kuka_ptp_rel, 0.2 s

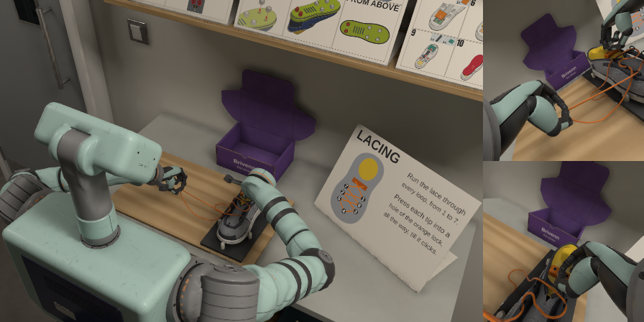R joints 53 26 -54 84 52 -66 89, 551 7 115, -1 41 -91, 100 3 0, 0, tips 15 34 90, 16 43 91, 5 36 57. L joints 27 53 -40 120 45 -73 88, 463 184 121, 14 -24 -96, -99 -2 -14, 0, tips 15 -34 91, 16 -43 93, 5 -38 52. Torso joints 359. Base. Camera -366 -492 1150, 66 37 -65, 49 -87 0

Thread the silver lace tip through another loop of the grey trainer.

R: PTP_REL {A1 -0.15, A2 -0.01, A3 -0.07, A4 -0.36, A5 -0.15, A6 0.50, A7 -0.35}
R: SET_thumb({thumb_x 0.6, thumb_y 2.3, thumb_z -0.9})
R: SET_index({index_x 0.2, index_y -1.5, index_z -0.8})
L: PTP_REL {A1 -0.05, A2 0.19, A3 0.07, A4 -0.14, A5 0.09, A6 0.32, A7 -0.23}
L: GRIP(0.3)
